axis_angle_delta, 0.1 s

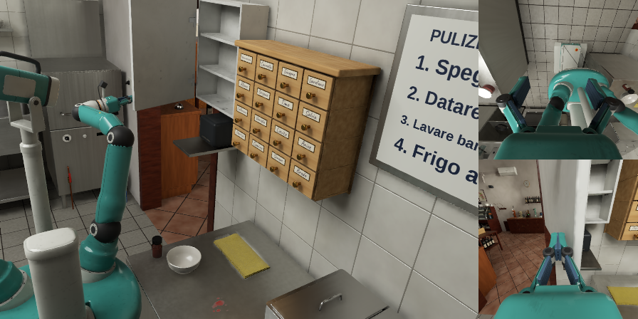R 418 -444 1471, 4 -98 18, -100 -4 0, 0. L 415 197 1322, 0 0 -100, 0 -100 0, 96. Camera -1155 73 1943, 75 -52 -41, -54 -84 8

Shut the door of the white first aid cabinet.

right position: -4.7 -2.0 0.0; rotation: 0.69 0.30 -0.66 0.8
left position: 0.0 0.0 0.0; rotation: 0.30 -0.95 0.02 0.1
